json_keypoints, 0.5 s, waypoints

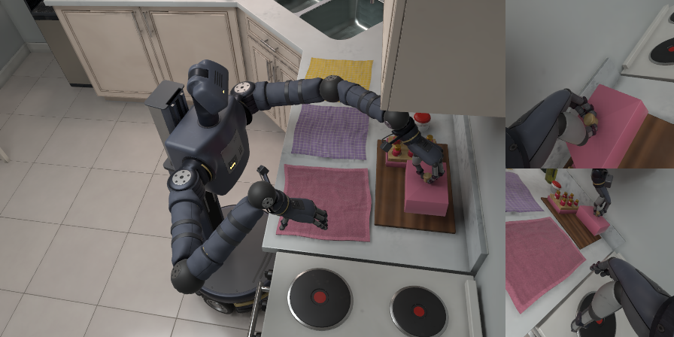R 470 -221 1082, 0 0 -100, 82 58 0, 96, tips 15 -12 123, 21 106 124, 4 106 125, -13 107 122, -28 104 102. L 762 91 1055, 16 -4 -99, -96 24 -17, 8, tips 14 -36 123, 24 -61 125, 5 -57 124, -10 -43 56, -22 -42 51. Base. Camera 752 -866 2196, -35 54 -77, 90 42 -11
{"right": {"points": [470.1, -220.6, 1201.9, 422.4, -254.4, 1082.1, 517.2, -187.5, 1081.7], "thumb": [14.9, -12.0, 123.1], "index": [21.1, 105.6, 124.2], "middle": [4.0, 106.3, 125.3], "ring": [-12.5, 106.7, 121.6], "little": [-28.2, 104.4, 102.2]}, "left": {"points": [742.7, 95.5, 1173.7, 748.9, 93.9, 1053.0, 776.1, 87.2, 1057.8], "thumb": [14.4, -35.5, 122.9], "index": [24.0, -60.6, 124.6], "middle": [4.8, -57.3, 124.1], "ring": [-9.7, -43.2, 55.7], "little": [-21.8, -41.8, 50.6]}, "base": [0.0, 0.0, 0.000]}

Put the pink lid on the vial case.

{"right": {"points": [469.6, -220.8, 1202.0, 421.9, -254.5, 1082.2, 516.7, -187.6, 1081.9]}, "left": {"points": [720.8, 80.1, 1206.4, 722.0, 84.9, 1086.1, 741.9, 86.4, 1088.0], "thumb": [16.2, -56.1, 115.0], "index": [21.0, -47.7, 119.6], "middle": [5.1, -48.3, 119.6], "ring": [-9.8, -42.9, 55.7], "little": [-21.4, -41.6, 50.9]}}
